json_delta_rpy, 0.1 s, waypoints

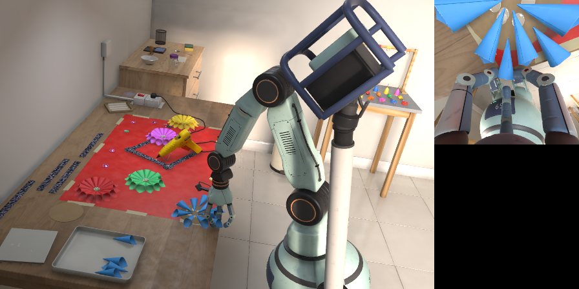R 233 -128 771, -10 4 -99, -81 -59 6, 32, tips 0 -24 148, 19 11 145, -24 13 147. Base. Camera 218 1137 1722, 4 -89 -45, -99 -11 13

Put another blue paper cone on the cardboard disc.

{"arm": {"position": {"x": 0.3, "y": -0.1, "z": 0.1}, "rotation": {"roll": -0.1, "pitch": -0.1, "yaw": 0.6}, "grip": 0.27, "thumb": {"thumb_x": 0.0, "thumb_y": -3.7, "thumb_z": 0.0}, "index": {"index_x": 3.0, "index_y": 1.7, "index_z": -0.1}, "middle": {"middle_x": -2.0, "middle_y": 1.5, "middle_z": 0.0}}, "base": {"forward": 0.0, "left": -0.3, "turn_left": 0.0}}
